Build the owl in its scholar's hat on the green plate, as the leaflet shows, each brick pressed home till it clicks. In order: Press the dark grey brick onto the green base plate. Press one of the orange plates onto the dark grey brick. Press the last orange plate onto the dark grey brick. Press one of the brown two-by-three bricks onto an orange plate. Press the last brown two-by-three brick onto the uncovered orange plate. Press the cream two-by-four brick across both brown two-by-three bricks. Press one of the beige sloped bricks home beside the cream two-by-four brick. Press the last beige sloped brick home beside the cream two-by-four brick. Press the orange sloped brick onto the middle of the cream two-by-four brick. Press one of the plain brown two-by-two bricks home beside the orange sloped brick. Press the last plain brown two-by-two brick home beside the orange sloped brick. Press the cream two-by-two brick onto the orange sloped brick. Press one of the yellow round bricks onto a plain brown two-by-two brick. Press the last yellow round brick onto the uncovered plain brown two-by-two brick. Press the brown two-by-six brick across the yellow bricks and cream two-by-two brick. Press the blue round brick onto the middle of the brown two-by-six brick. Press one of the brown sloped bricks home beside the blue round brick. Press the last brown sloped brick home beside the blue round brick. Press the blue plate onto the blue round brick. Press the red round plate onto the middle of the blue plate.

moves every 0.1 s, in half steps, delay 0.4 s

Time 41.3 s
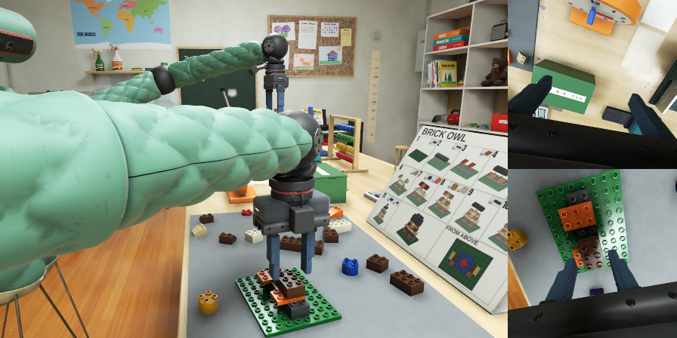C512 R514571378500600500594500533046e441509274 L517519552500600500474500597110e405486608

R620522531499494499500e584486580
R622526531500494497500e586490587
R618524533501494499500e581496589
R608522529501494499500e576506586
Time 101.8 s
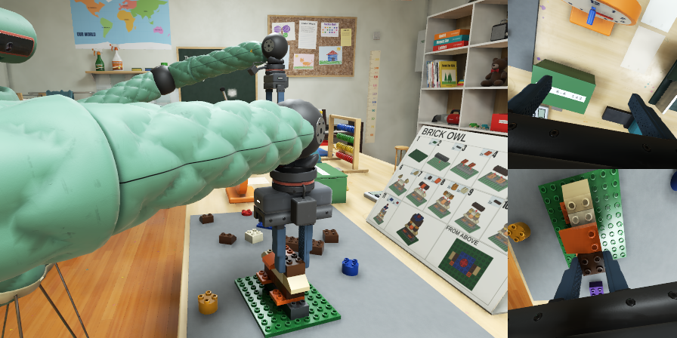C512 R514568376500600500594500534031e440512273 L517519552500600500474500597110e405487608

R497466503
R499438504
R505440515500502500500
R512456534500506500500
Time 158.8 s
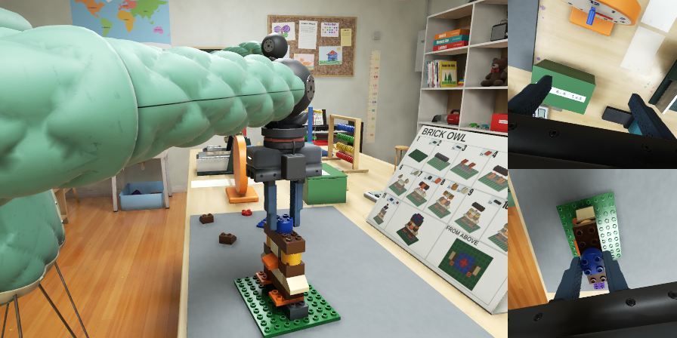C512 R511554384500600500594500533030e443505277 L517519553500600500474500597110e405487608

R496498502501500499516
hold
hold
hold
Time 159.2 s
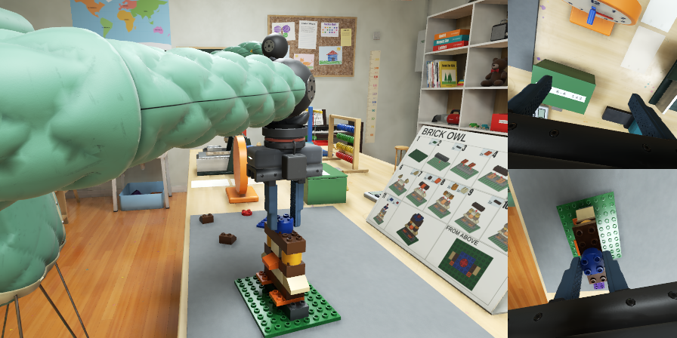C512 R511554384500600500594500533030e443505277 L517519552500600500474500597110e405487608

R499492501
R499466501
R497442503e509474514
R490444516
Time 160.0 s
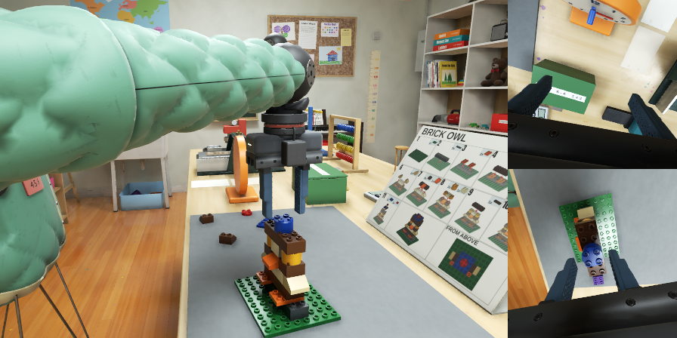C512 R511547384500600501594499533046e443504277 L517519552500600500474500597110e405487608

R439532619500496500500e565462571
R436540622501494499500e571466582
R438546623e577472593
R439552622501496501500e579474603
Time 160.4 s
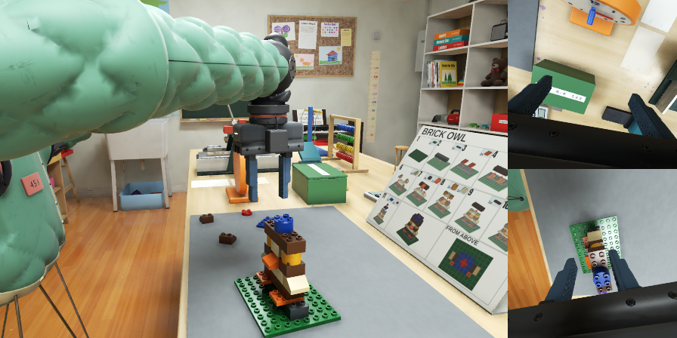C512 R504547398500600500594500535046e448498283 L517519553500600500474500597110e405487608

R435556626501494501500e582478617
R438554623e578484621
R436556625501496499500e578490633
R439552625501494499500e574494640
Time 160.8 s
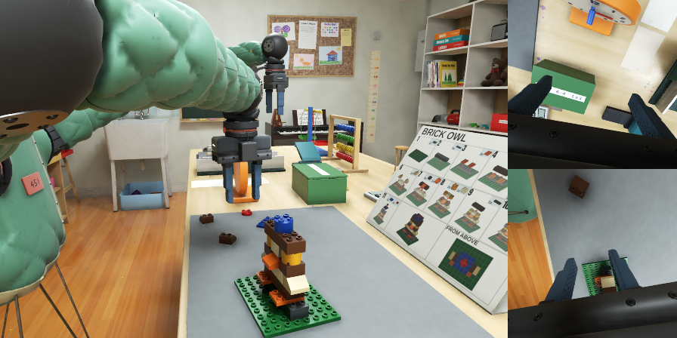C512 R491556424500600500593500538046e461490298 L517519553500600500474500597110e405486608

R441546620501494501500e566500643
R442542613501496501500e556502636
R450534602503496500500e544508625
R464522573e529510591
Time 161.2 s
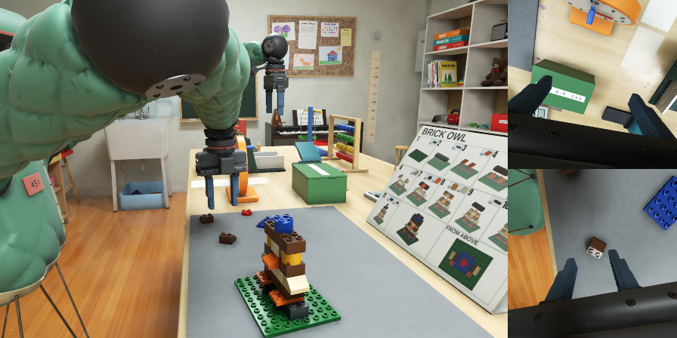C512 R478568449500600499591500541046e477485323 L517519553500600500474500597110e405487608

R476512546
R488504519
hold
hold
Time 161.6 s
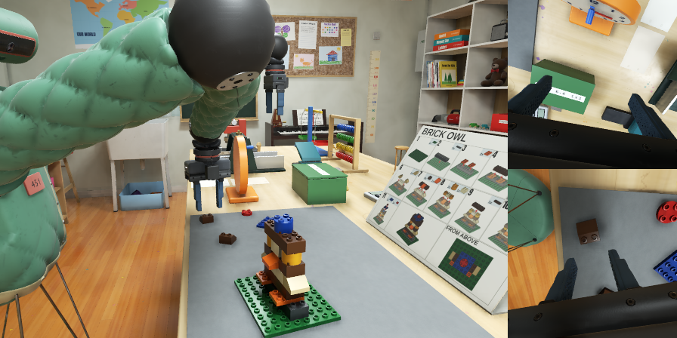C512 R468577472500600499590500544046e488483351 L517519553500600500474500597110e405486608

hold
hold
hold
R500498497
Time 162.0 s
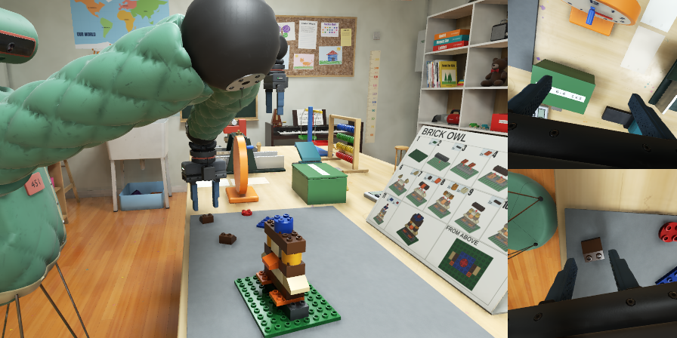C512 R465578476500600500590500544046e490484359 L517519553500600500474500597110e405486608

R500498494
hold
hold
hold
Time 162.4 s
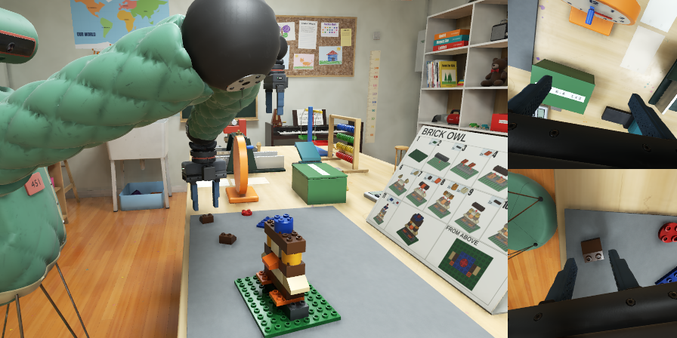C512 R465578476500600500590500544046e490484359 L517519553500600500474500597110e405486608

R499516499
R499534499
R500538497
R501528499
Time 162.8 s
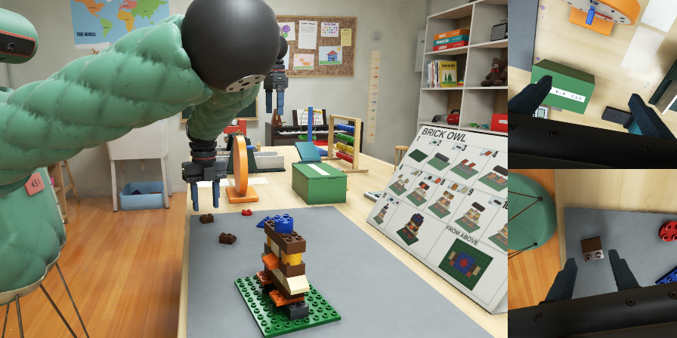C512 R466578476500600500590500544046e490484358 L517519553500600500474500597110e405486608

R499516499
hold
hold
hold
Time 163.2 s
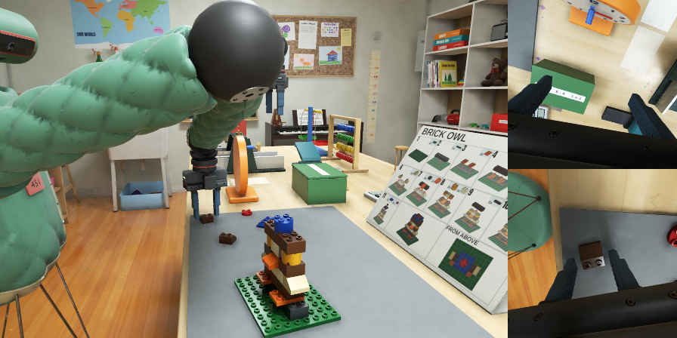C512 R466584476500600500590500544046e491487359 L517519553500600500474500597110e405486608

R500496497500500500460
R500498497500500500460
R499498499500500500460
R499498499500500500490
R499494499500500500490
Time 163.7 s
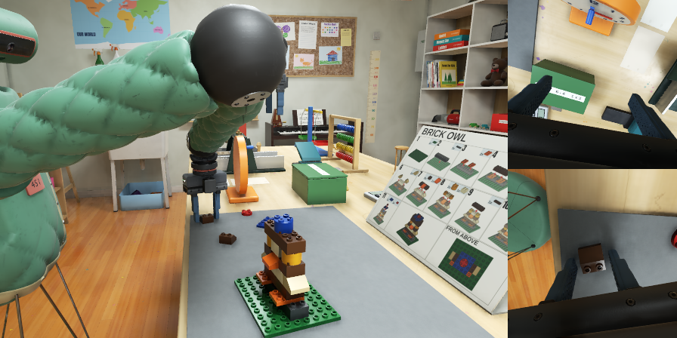C512 R466586476500600500590500544046e492488360 L517519553500600500474500597110e405486608

R499480499500500500490
R498464496e494486494
R504454484
R512448467
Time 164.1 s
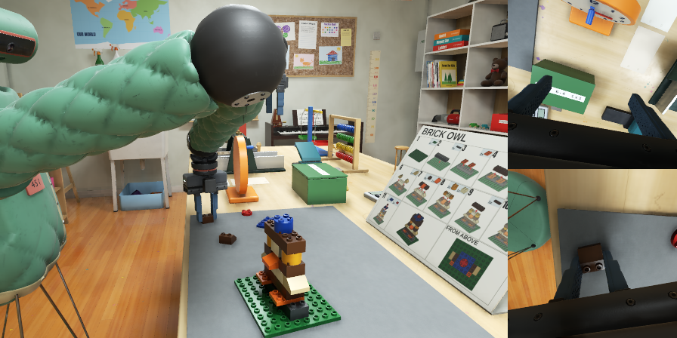C512 R466586476500600500590500544031e492488360 L517519553500600500474500597110e405486608

R527444440500502500500
R539442413500504500500e466496396
R547440393500504500500e455500377
R551442386500504500500e449508374
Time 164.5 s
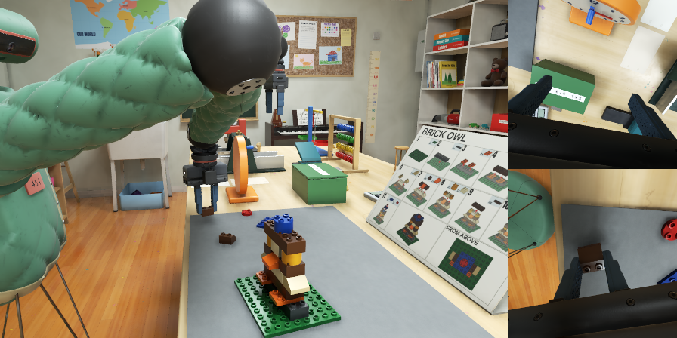C512 R466580475500600500590500544031e490485358 L517519553500600500474500597110e405486608

R555440381e445518375
R555442381499504499500e442520384
R557442380499504499500e438524391
R555446381497504500500e440526404
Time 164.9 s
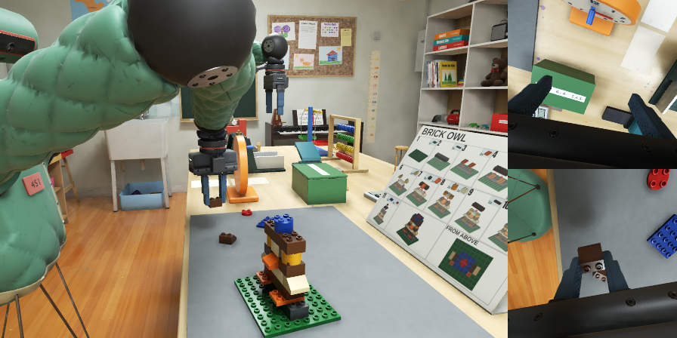C512 R475567456500600501591500542031e482483336 L517519553500600500474500597110e405486608

R555448378497506500500e438530408
R554452383e442532419
R555456381500504500500e443536426
R554464386500504500500e448536436
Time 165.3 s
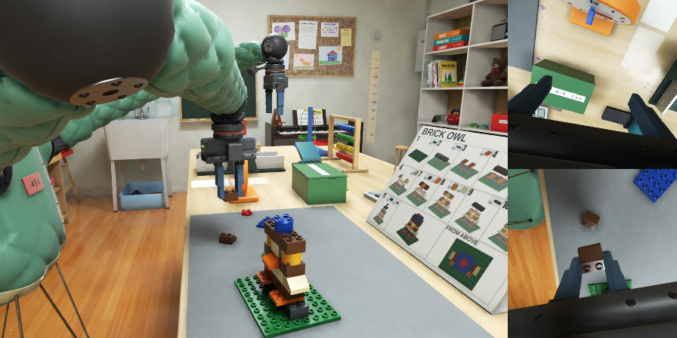C512 R487555431500600501592499540031e469486310 L517519553500600500474500597110e405486609

R554474386499504499500e453540445
R554484386497504500500e458540451
R551490391497504500500e464538460
R544496404499504499500e470528471
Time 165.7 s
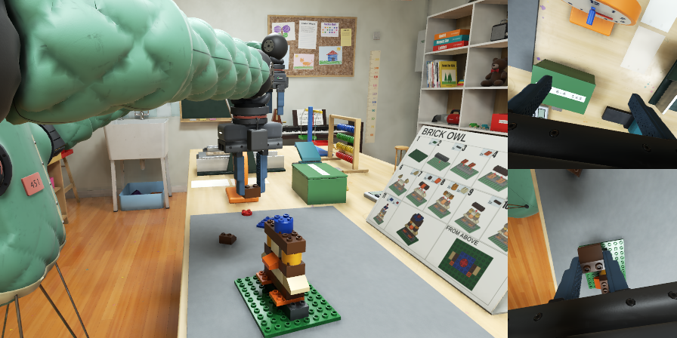C512 R497547409500600501593500537031e454493290 L517519553500600500474500597110e405487608

R534502430
R520506456499502499500
R508508483
R501510496
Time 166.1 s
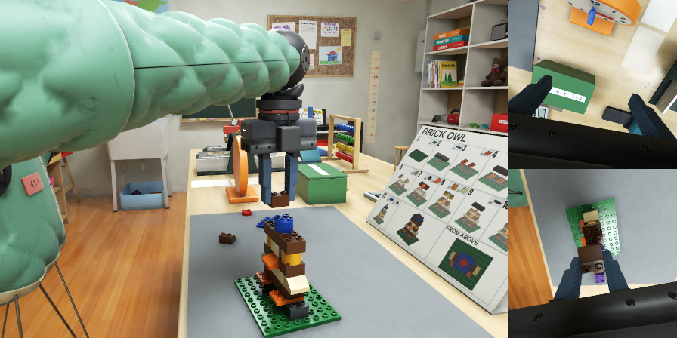C512 R510544383500600501594500534031e443502278 L517519552500600500474500597110e405487608

R499508501
R499508501
hold
hold
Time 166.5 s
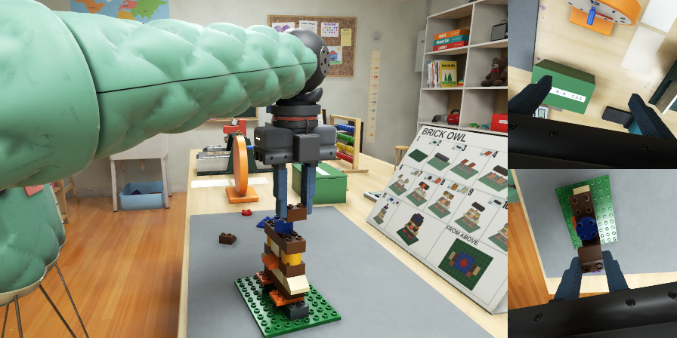C512 R514546374500600501594500533031e439506274 L517519553500600500474500597110e405487608

hold
hold
hold
R496496504
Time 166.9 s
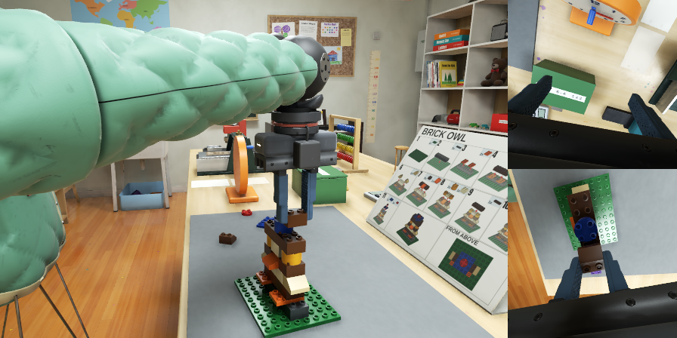C512 R514547374500600501594500533031e439507273 L517519552500600500474500597110e405487608

hold
R496494504
hold
hold
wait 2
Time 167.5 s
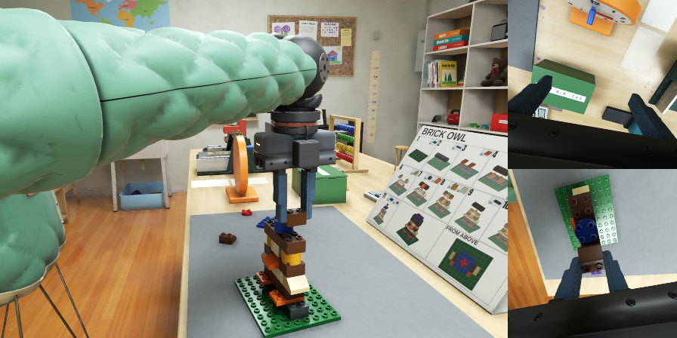C512 R514547375500600501594500533031e439506274 L517519552500600500474500597110e405487608

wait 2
R497508500
R499518499
R497520500
R497518503
R497514503
R497510500
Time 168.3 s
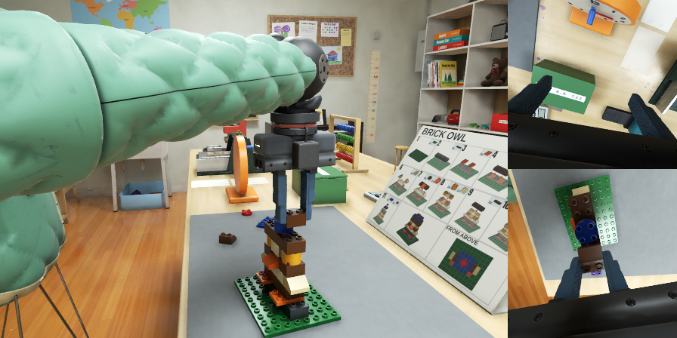C512 R514548375500600501594500533031e439507273 L517519553500600500474500597110e405487608

R497508500
R497508500
R499512501
R499516501
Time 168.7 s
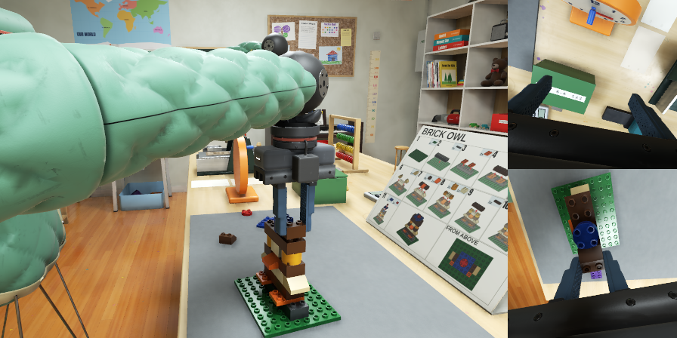C512 R514552375500600500594500533031e439508273 L517519552500600500474500597110e405487608

R497514500
hold
R499506501
R499500501
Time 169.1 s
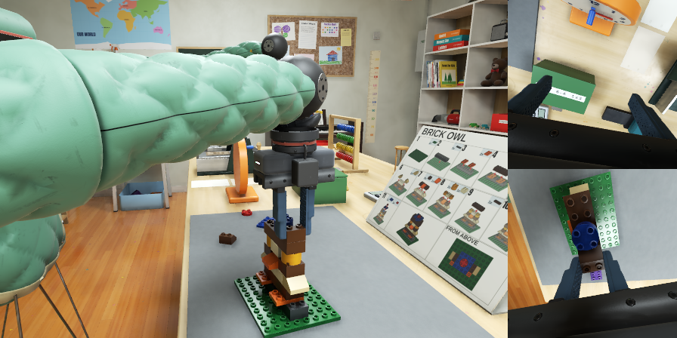C512 R514554375500600501594500533031e439509273 L517519552500600500474500597110e405487608

R497498500
hold
hold
R496496502
hold
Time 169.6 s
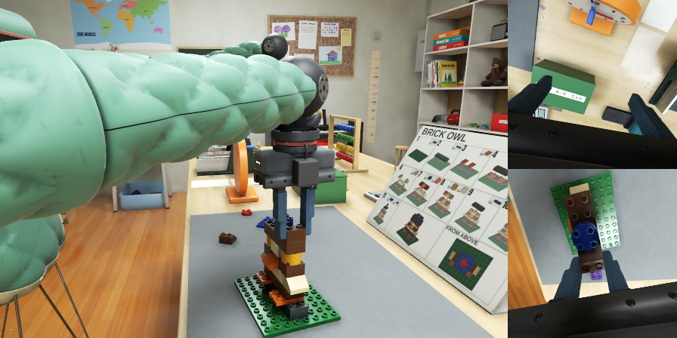C512 R514554375500600500594500533031e439509273 L517519553500600500474500597110e405487608

hold
hold
R499496501500500500515
hold
hold
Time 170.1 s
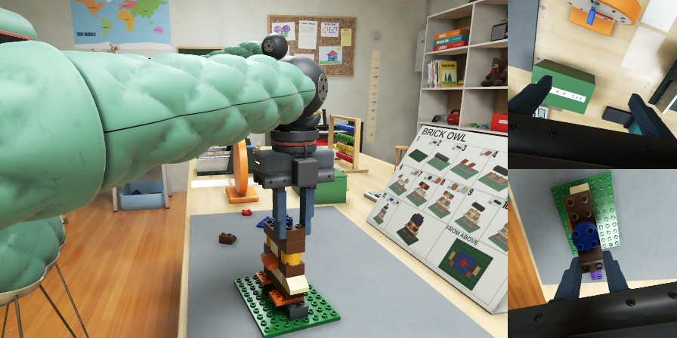C512 R514554375500600500594500533031e439509273 L517519553500600500474500597110e405487608

hold
R497494500
R497472500
R497446503
R493440513499504499500
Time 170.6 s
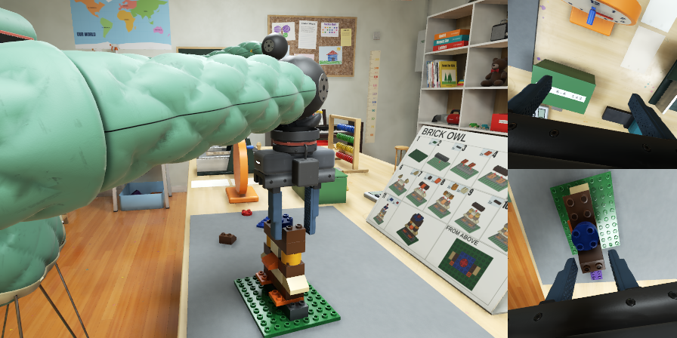C512 R514554375500600500594500533046e439509273 L517519552500600500474500597110e405487608

R486456526499508499500
R476474549500514500500
R465488572500520500500e536466535
R457504589499524501500e546458547
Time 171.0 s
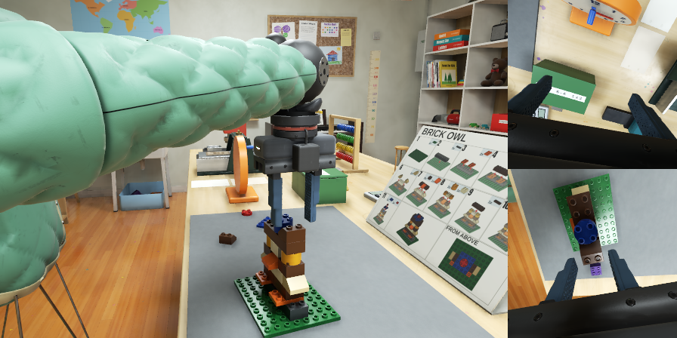C512 R514547375500600500594500533046e439508273 L517519552500600500474500597110e405487608

R452516603500528500500e552460553
R449530606500530500500e558466558
R449542603500530500500e561470564
R450558604501530501500e564474566
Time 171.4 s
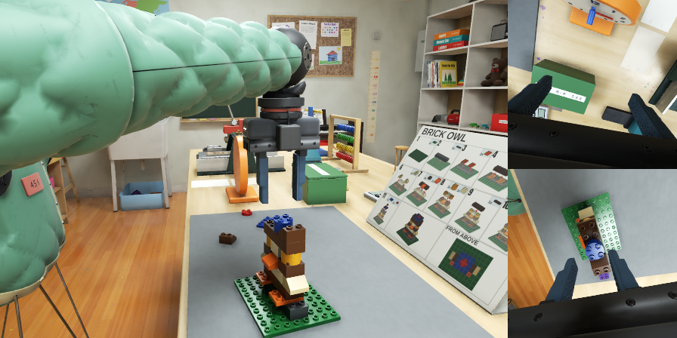C512 R508543386500600500598500522046e443503277 L517519552500600500474500597110e405487608

R449572606503530500500e570480578
R450578604501528499500e573486583
R449582606500528500500e579490594
R451578600501528501500e574496599
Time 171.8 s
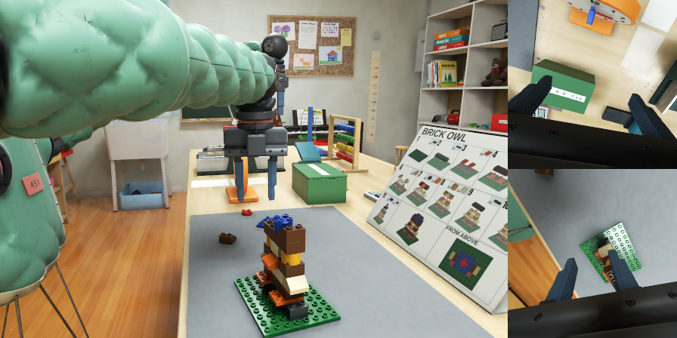C512 R498551408500600499600500500046e453495288 L517519553500600500474500597110e405487608

R457568589503526500500e566500596
R465552569501520499500
R478530543501512499500
R488514522
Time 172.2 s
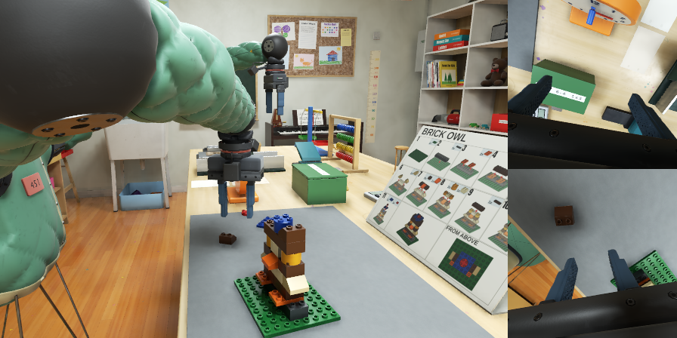C512 R488568430500600499598500479046e467491305 L517519553500600500474500597110e405487608

R494504506
hold
R499498499
R500498500500502500500
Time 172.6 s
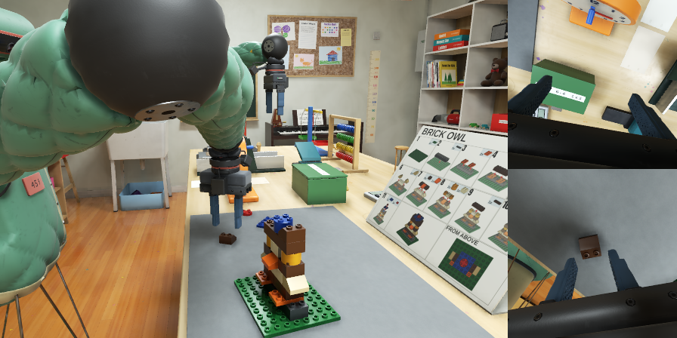C512 R482578442500600499594500467046e477490320 L517519553500600500474500597110e405487608

hold
R499504499
R499520499
R499536499
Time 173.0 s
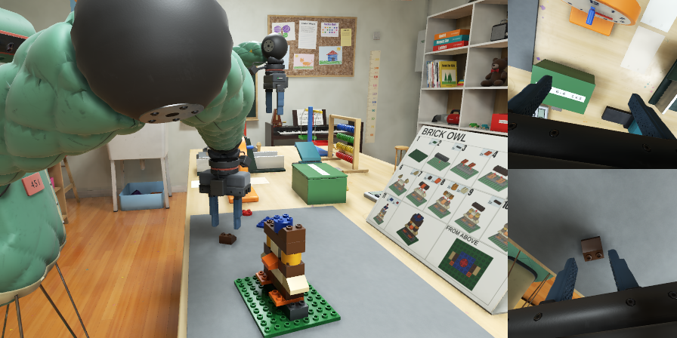C512 R482578443500600500594500467046e478490321 L517519553500600500474500597110e405487608

R499536499e514522511
R499526499e510512510
R497512500
hold
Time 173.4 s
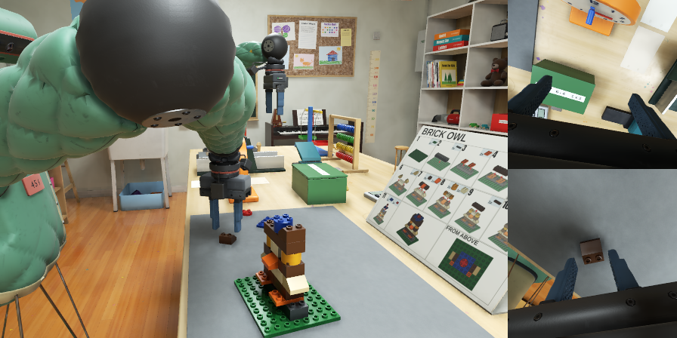C512 R482581443500600500594500466046e478491321 L517519553500600500474500597110e405487608

hold
hold
hold
R499498499
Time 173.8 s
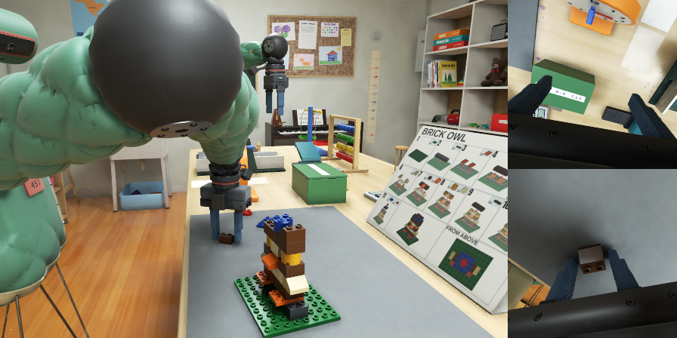C512 R482586443500600500594500466046e480493322 L517519553500600500474500597110e405487608

R498498496
hold
R500498497
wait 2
R497498500500500500460
R497498500500500500460
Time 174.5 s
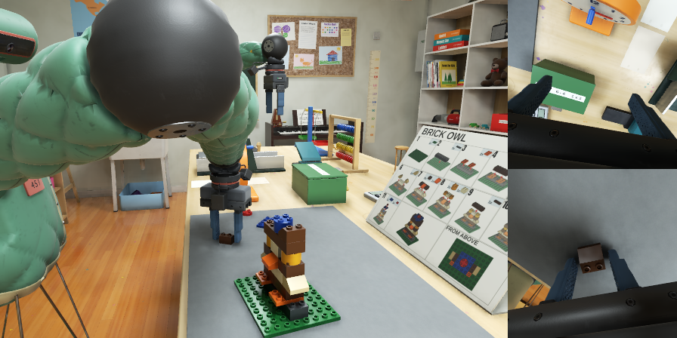C512 R482586442500600500594500466046e480493322 L517519553500600500474500597110e405487608

R499498499500500500461
hold
R499496499
R497484500
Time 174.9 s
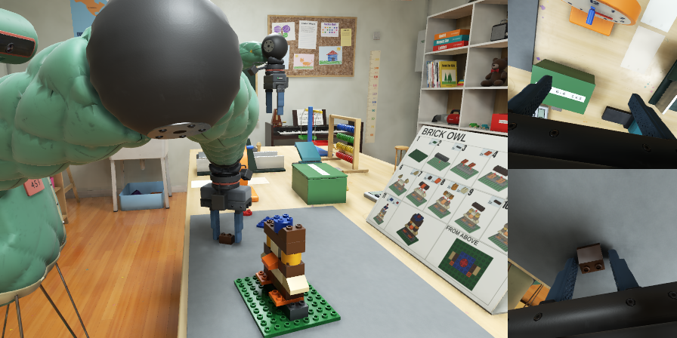C512 R482586442500600500594500466039e480493322 L517519553500600500474500597110e405487608

R499466499
R500452494500508500500
R504446487500518500500
R512444473500536500500e478480474
R519442460500554500500e469480463
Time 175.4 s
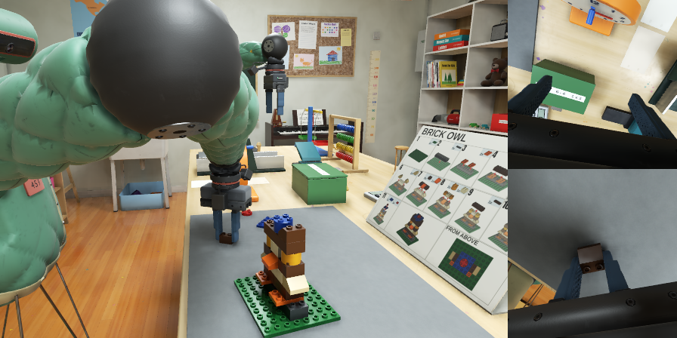C512 R482586442500600500594500466031e479493322 L517519553500600500474500597110e405487608

R524440449500570500500e462482456
R527440443500578500500e459486453
R528438441500584500500e459486453
R527440443500582500500e462488458
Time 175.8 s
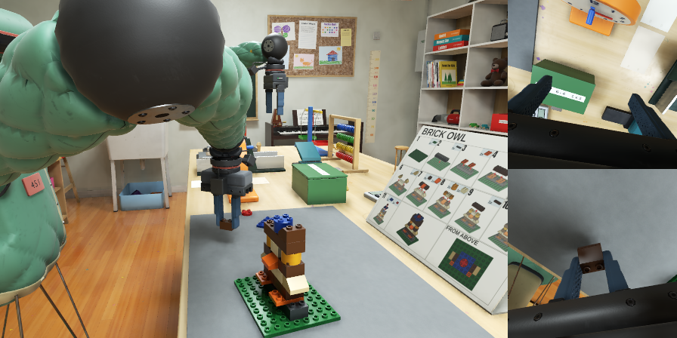C512 R484575440500600500589500454031e475489317 L517519553500600500474500597110e405487608

R527442443497582500500e465490464
R528444441497582500500e465492464
R528446441499584499500e465492467
R525452441500582500500e467494468
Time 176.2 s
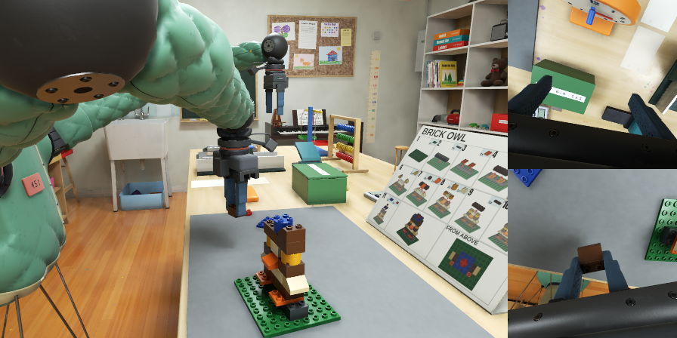C512 R489564430500600500558500419031e466485306 L517519553500600500474500597110e405487608

R525458441500582500500e470496474
R528464441500584500500e473500477
R527474443497582500500e477502478
R528484444497580500500e483508481
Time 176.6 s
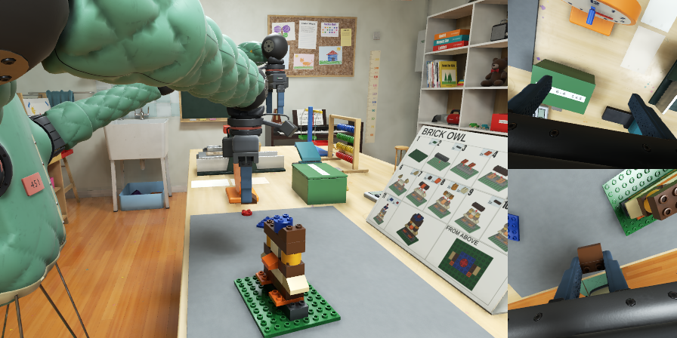C512 R495553418500600500502500400031e456483297 L517519553500600500474500597110e405487608

R526494447499578499500e491530478
R521502451500570500500e495538479
R516506463500554500500
R511508477500536500500
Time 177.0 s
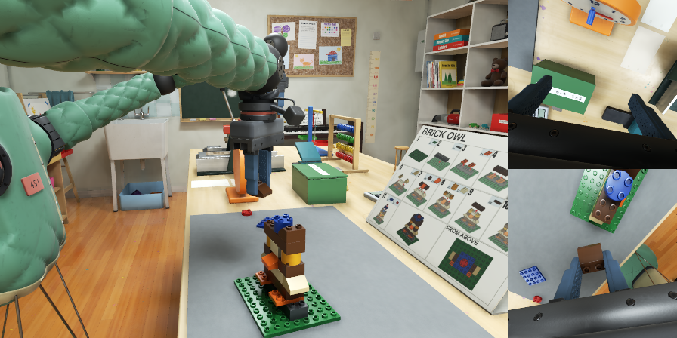C512 R501545405500600501445500417031e448483289 L517519553500600500474500597110e405487608

R504508490499518499500
R500508497
hold
hold
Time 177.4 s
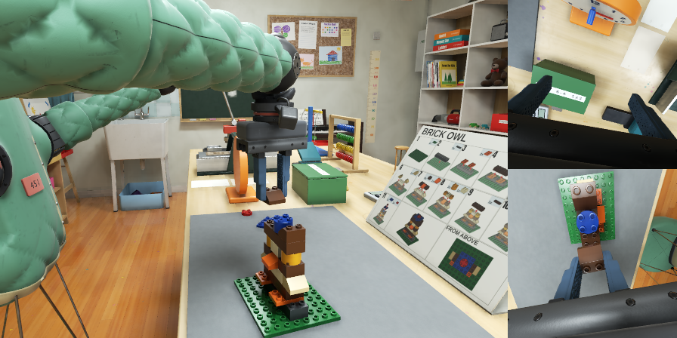C512 R507545394499600500408500460031e445490283 L517519552500600500474500597110e405487608

hold
hold
hold
R496496504
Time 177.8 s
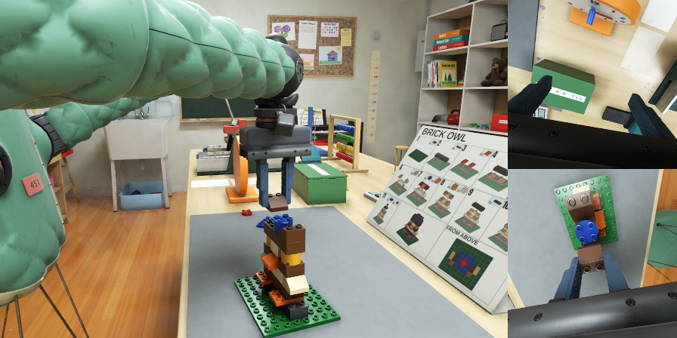C512 R508547392500600500405500467031e444491283 L517519553500600500474500597110e405487608

hold
hold
hold
hold
hold
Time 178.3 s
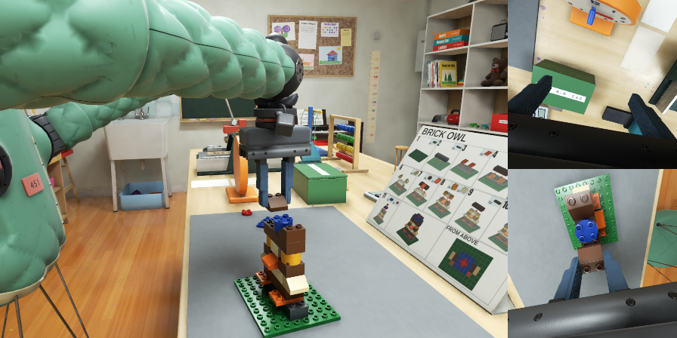C512 R508547392500600500406500467031e444491283 L517519552500600500474500597110e405487608

hold
R496508502
R497518500
R497522497
R499518499
R497514500
R499510501
R499508501
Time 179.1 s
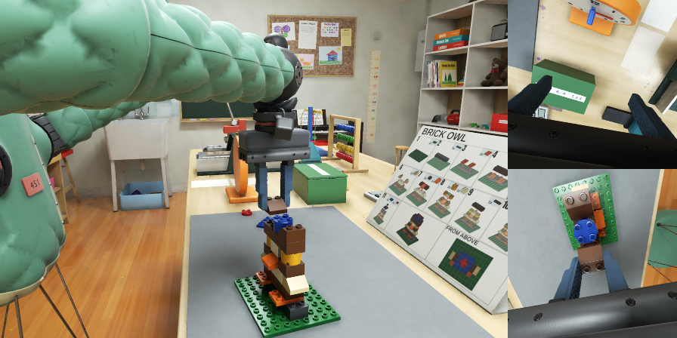C512 R507549392500600500406500467031e445491283 L517519553500600500474500597110e405487608

R497508500
R497512500
R497514500
R497512500
